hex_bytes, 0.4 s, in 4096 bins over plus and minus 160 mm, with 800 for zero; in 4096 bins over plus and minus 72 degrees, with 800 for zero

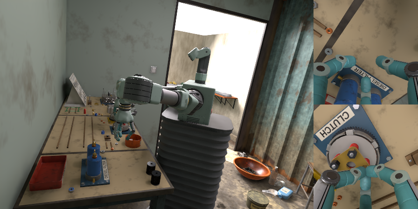R -207 453 1280, 0 100 0, -71 0 -71, 0, tips 0 -7 144, 7 4 145, -8 4 144. L -126 423 921, 0 100 0, 100 0 -3, 37, tips 0 27 147, 23 -13 147, -23 -13 147. Base. Camera 550, 3 24 97, 99 -13 0

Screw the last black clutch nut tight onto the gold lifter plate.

7FE8037DC7FF8016B6D818006E187E9388B78B06C88B78B1800800800800800800BC6800800800800800800800800800800800800
